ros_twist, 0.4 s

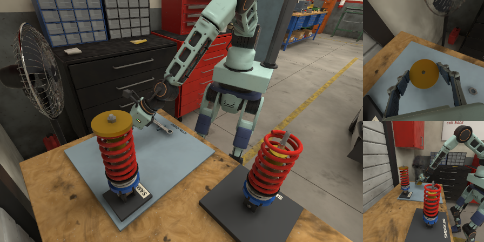R 614 -294 65, 33 -60 -73, -88 -47 -1, 84. Base. Camera 993 166 552, -73 -35 -59, -47 88 5

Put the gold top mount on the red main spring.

twist: {linear: {x: -0.005, y: 0.174, z: 0.131}, angular: {x: 0.01, y: 0.00, z: 0.30}}
gripper: {position: 0.075}
cmd_vel: {linear: {x: 0.000, y: 0.000}, angular: {z: 0.000}}
